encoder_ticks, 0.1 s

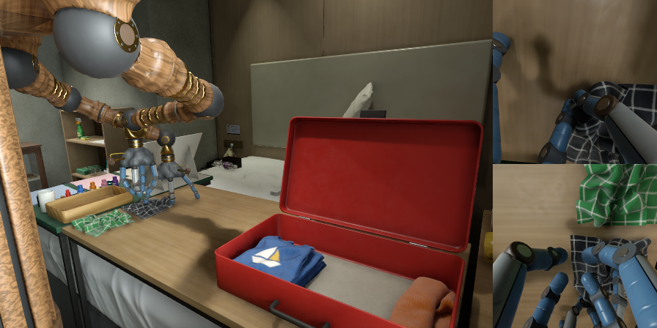R joints -19 75 -95 76 77 -82 50, 472 348 122, -1 0 -100, 69 72 -1, 35, tips 0 -27 179, 27 0 179, 0 27 179, -27 0 179. L joints 58 81 -117 95 77 -64 97, 645 383 26, 0 0 -100, -57 -82 0, 0, tips 0 11 182, 116 0 177, 0 -6 182, -115 0 177. Torso joints 396. Base. Camera -184 -768 502, 75 63 -23, 64 -77 -4
1837,2903,969,2918,2921,1116,2619,35,0,-27,179,27,0,179,0,27,179,-27,0,179,2714,2966,711,3129,2924,1321,3150,0,0,11,182,116,0,177,0,-6,182,-115,0,177,396,0,0,2048

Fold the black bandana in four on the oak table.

1828,2891,966,2896,2909,1129,2609,36,0,-28,179,27,0,179,0,27,179,-27,0,179,2715,2975,721,3136,2934,1311,3138,0,0,-13,168,116,0,177,0,23,164,-115,0,177,396,0,0,2048
